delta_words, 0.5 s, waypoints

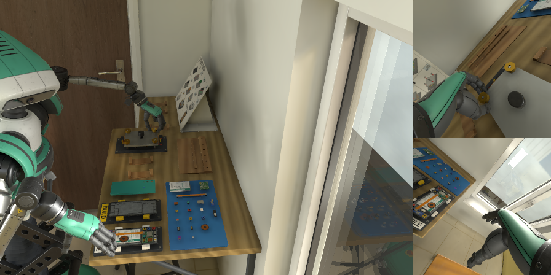R -283 732 724, 0 100 0, 99 0 13, 96, tips 15 -12 123, 21 106 124, 4 106 125, -13 107 122, -28 104 102. L -227 855 1618, 1 100 0, -99 1 16, 29, tips 15 -25 124, 24 -68 126, 6 -69 125, -10 -40 66, -21 -39 60. Base. Camera 1761, 1 48 88, 100 -3 0

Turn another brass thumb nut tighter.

R right 0 L right 0 tipaway 0 close 21t501492499i500508499m500507499r500500500l500500500 B500500500
